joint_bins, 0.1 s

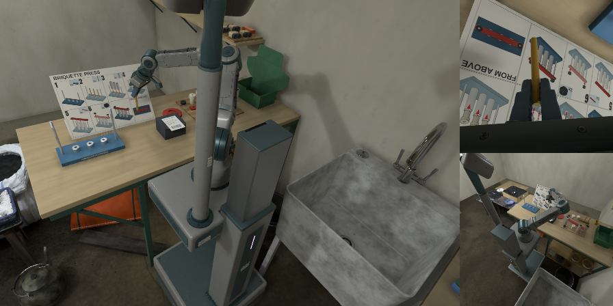R joints -129 -63 -99 100 -72 49 16, 665 31 189, 40 25 -88, -53 85 1, 9. Torso joints 552. Base. Camera -500 478 866, 54 -54 -65, -63 -77 11

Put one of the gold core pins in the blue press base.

121 128 128 129 128 128 126 1 128 128 128 128
